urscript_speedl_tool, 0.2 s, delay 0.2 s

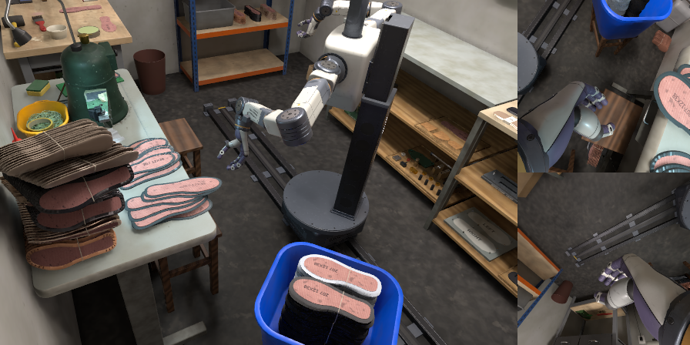R 284 822 2212, -72 31 62, 23 95 -20, 21, tips 15 29 125, 21 65 125, 4 65 125, -12 65 122, -28 67 109. L -70 960 1171, -74 57 -35, -67 -68 31, 39, tips 15 -20 124, 21 -74 125, 4 -74 125, -12 -75 122, -28 -77 109. Base. Camera 1706, 4 65 76, 100 -6 0

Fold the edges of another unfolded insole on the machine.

speedl(in_tool([0.000, 0.000, 0.000, 0.00, 0.00, 0.00]), a=5) # right
rq_move(199) # right
set_thumb([0.000, 0.000, 0.000]) # right
set_index([0.000, 0.000, 0.000]) # right
set_middle([0.000, 0.000, 0.000]) # right
set_ring([0.000, 0.000, 0.000]) # right
set_little([0.000, 0.000, 0.000]) # right
speedl(in_tool([0.152, 0.023, 0.109, -0.68, 1.19, -1.02]), a=5) # left
rq_move(151) # left
set_thumb([0.000, 0.000, 0.000]) # left
set_index([0.000, 0.000, 0.000]) # left
set_middle([0.000, 0.000, 0.000]) # left
set_ring([0.000, 0.000, 0.000]) # left
set_little([0.000, 0.000, 0.000]) # left
set_base([0.000, 0.000, 0.00])
